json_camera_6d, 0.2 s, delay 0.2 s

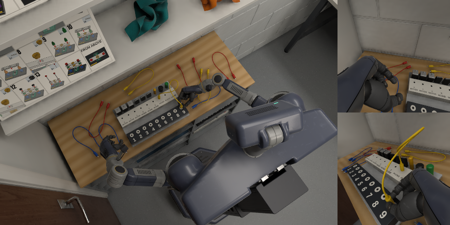R 72 -40 1469, -39 84 38, -88 -46 10, 0, tips 16 36 124, 16 59 125, 7 45 63, -10 43 56, -21 42 51. L -237 123 1258, 27 -28 92, 87 47 -11, 12, tips 15 -28 124, 15 -66 125, 6 -44 74, -10 -41 66, -21 -39 59. Base. Camera 1444, 1 -32 -95
{"right": {"position": [0.072, -0.040, 1.469], "rotation": [-0.256, 0.292, -0.922, -0.883, -0.459, 0.100], "gripper": 0.000, "thumb": [0.016, 0.036, 0.124], "index": [0.016, 0.059, 0.125], "middle": [0.007, 0.045, 0.063], "ring": [-0.010, 0.043, 0.056], "little": [-0.021, 0.042, 0.051]}, "left": {"position": [-0.237, 0.123, 1.258], "rotation": [0.405, -0.837, -0.369, 0.874, 0.473, -0.114], "gripper": 0.012, "thumb": [0.015, -0.028, 0.124], "index": [0.015, -0.066, 0.125], "middle": [0.006, -0.044, 0.074], "ring": [-0.010, -0.041, 0.066], "little": [-0.021, -0.039, 0.059]}, "base": [0.000, 0.000, 0.000]}

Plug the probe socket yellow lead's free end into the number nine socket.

{"right": {"position": [0.074, -0.041, 1.473], "rotation": [-0.257, 0.294, -0.921, -0.883, -0.458, 0.101], "gripper": 0.000, "thumb": [0.017, 0.051, 0.119], "index": [0.018, 0.044, 0.119], "middle": [0.007, 0.045, 0.063], "ring": [-0.010, 0.043, 0.055], "little": [-0.021, 0.041, 0.051]}, "left": {"position": [-0.237, 0.123, 1.258], "rotation": [0.405, -0.837, -0.369, 0.874, 0.473, -0.114], "gripper": 0.011, "thumb": [0.015, -0.028, 0.124], "index": [0.015, -0.066, 0.125], "middle": [0.006, -0.044, 0.074], "ring": [-0.010, -0.041, 0.066], "little": [-0.022, -0.039, 0.059]}, "base": [0.000, 0.000, 0.000]}
